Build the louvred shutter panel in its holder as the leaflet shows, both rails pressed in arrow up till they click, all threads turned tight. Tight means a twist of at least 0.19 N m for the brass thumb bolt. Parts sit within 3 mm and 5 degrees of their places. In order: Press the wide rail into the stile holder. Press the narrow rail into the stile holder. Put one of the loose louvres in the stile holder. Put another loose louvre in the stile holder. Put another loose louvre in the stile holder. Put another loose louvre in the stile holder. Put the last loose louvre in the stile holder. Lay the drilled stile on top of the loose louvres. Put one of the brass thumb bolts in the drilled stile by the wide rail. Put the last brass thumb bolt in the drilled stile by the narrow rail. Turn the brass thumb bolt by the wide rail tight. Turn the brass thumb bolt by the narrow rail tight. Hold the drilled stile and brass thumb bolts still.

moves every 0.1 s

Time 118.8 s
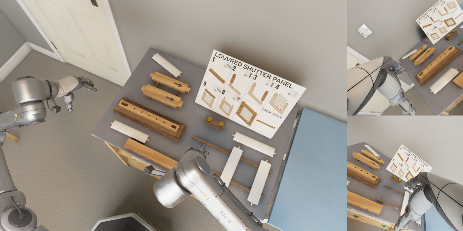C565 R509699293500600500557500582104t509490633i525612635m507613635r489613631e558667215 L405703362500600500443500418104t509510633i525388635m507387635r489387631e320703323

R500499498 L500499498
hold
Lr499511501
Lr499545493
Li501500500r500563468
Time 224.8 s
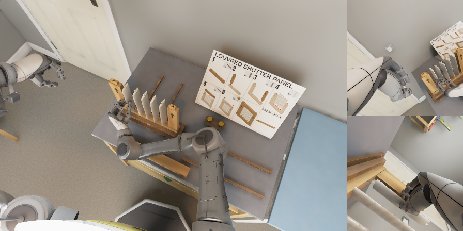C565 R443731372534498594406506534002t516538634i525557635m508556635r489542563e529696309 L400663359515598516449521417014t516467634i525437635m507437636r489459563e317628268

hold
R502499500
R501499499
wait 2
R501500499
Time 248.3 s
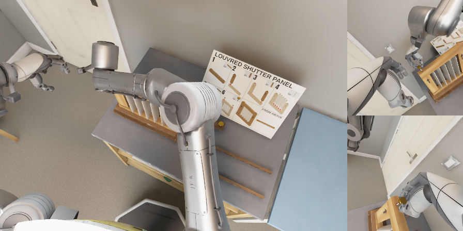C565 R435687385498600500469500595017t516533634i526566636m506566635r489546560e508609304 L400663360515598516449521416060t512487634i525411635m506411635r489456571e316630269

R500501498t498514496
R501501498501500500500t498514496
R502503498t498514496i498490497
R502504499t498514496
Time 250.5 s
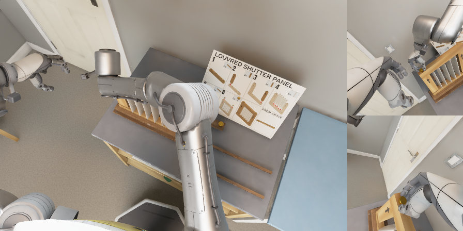C565 R435694385498600500469499595022t515531634i526569636m506568636r489546560e507612305 L400663360515598516449521416060t512487634i525411635m506411635r489456571e316630269

R501495498t499492500i499510500m500509500r500498505
R501492498t498490500i500512500m500511500
R501489498t498490500i500510500m500511500r500499506
R501485499r500499506
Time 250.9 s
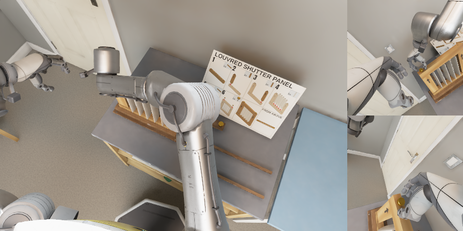C565 R435691385498600500469499595046t513519634i525582636m506581636r489544566e508611305 L400663360515598516449522416060t512487634i525411635m506411635r489456571e316630269

R501482499t500497500r500499506
R508484498
R520489497499500499500e512493497
R534496498e520493498
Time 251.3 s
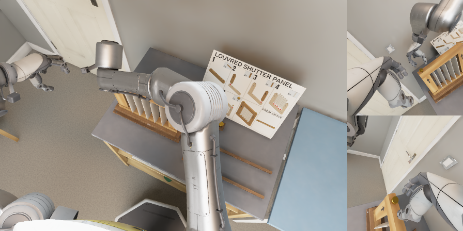C565 R440685385499600500469500595050t513518634i525584636m506584636r489543571e511607303 L400663360515598516449522416060t512487634i525411635m506411635r489456571e316630269

R547503499499501499500e530496499
R555510498498501498500e535500499
R558515498498501498500e537502499
R558518497e537504499
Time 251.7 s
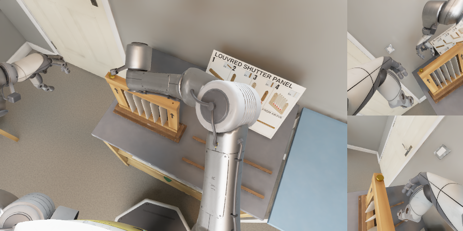C565 R461690385501600498470502595050t513518634i525584636m506584636r489543571e527605302 L400663360515598516449522416060t512487634i525411635m506411635r489456571e316630269

R558521495499501499500e537506498
R557523493499501499500e536508497
R556525492499501499500e537510496
R555527491499501499500e538514496
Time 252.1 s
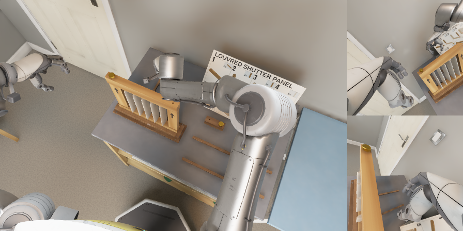C565 R486700383502600497471504596050t513518634i525584636m506584636r489543571e544607299 L400663360515598516449522416060t512487634i525411635m506411635r489456571e316630269

R554528490499502500500e539517495
R554529488e540520493
R553531486500501500500e541523491
R551532485501501500500e541527489
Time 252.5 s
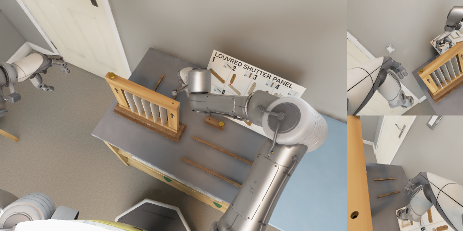C565 R512715378503600497474504596050t513518634i525584636m506584636r489543571e563616295 L400663360515598516449522416060t512487634i525411635m506411635r489456571e316630269

R550533484501501501500e542531487
R549534482501501501500e541532484
R548535481501502501500
R545537479
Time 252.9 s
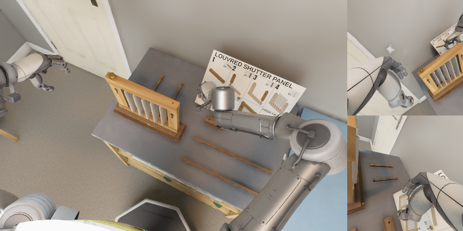C565 R533730370502600498476502597050t513518634i525584636m506584636r489543571e582629287 L400663360515598516449522416060t512487634i525411635m506411635r489456571e316630268

R544539478501501501500
R540539479501501501500
R536537480501501501500
R529534482501501501500
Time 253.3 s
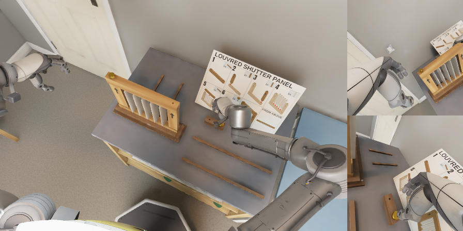C565 R549747361501600499477501597050t513518634i525584636m506584636r489543571e595645277 L400663360515598516449522416060t512487634i525411635m506411635r489456571e316630268

R520527487
R512518492
R506509495
R502503498
